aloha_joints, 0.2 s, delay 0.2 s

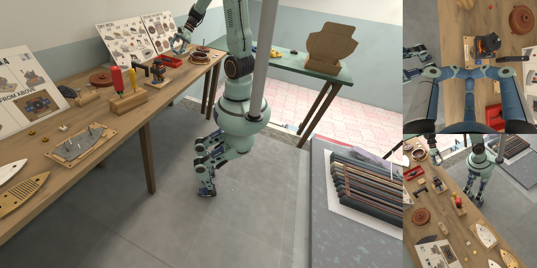R joints 57 7 120 49 64 -31, 310 -224 1008, 42 37 -83, 60 -80 -6, 3, tips 0 -10 132, 8 4 132, -8 4 132. Torso joints 219. Base. Camera 193 950 1412, -7 -75 -66, -99 0 10
[0.989, 0.114, 2.095, 0.847, 1.118, -0.538, 0.02, 0.000, -0.010, 0.132, 0.008, 0.004, 0.132, -0.008, 0.004, 0.132, 0.219, 0.000, 0.000, 0.000]

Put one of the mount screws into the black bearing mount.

[1.030, 0.147, 2.080, 0.991, 1.249, -0.319, 0.00, 0.000, -0.007, 0.130, 0.006, 0.003, 0.130, -0.006, 0.003, 0.130, 0.219, 0.000, 0.000, 0.000]
